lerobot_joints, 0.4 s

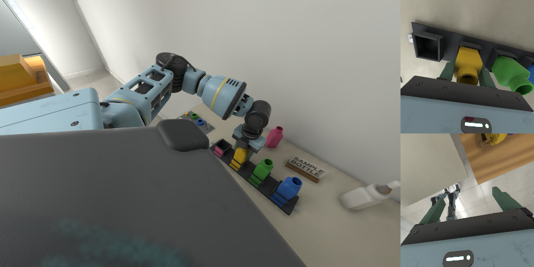R joints 123 80 -86 129 -80 100 -130, 352 -363 251, 0 -1 -100, 0 -100 1, 110. L joints 114 51 -107 110 85 -75 -109, 460 257 89, 0 1 -100, 20 -98 -1, 48. Torso joints 447. Base. Head 58 47. Camera 132 68 561, 36 59 -73, 85 -52 0
{"right_j1.pos": 122.5, "right_j2.pos": 80.0, "right_j3.pos": -86.2, "right_j4.pos": 129.3, "right_j5.pos": -79.7, "right_j6.pos": 100.1, "right_j7.pos": -129.9, "right_grip.pos": 100, "left_j1.pos": 113.5, "left_j2.pos": 51.2, "left_j3.pos": -107.3, "left_j4.pos": 109.7, "left_j5.pos": 85.2, "left_j6.pos": -75.0, "left_j7.pos": -109.5, "left_grip.pos": 43, "t1.pos": 446.7, "forward.pos": 0.0, "left.pos": 0.0, "turn_left.pos": 0.0, "pan.pos": 58.4, "tilt.pos": 46.5}

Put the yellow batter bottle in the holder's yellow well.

{"right_j1.pos": 122.5, "right_j2.pos": 80.0, "right_j3.pos": -86.2, "right_j4.pos": 129.2, "right_j5.pos": -79.7, "right_j6.pos": 100.0, "right_j7.pos": -129.9, "right_grip.pos": 100, "left_j1.pos": 113.1, "left_j2.pos": 51.1, "left_j3.pos": -107.3, "left_j4.pos": 109.5, "left_j5.pos": 84.9, "left_j6.pos": -74.7, "left_j7.pos": -109.5, "left_grip.pos": 39, "t1.pos": 446.7, "forward.pos": 0.1, "left.pos": 0.0, "turn_left.pos": 0.0, "pan.pos": 58.4, "tilt.pos": 46.5}
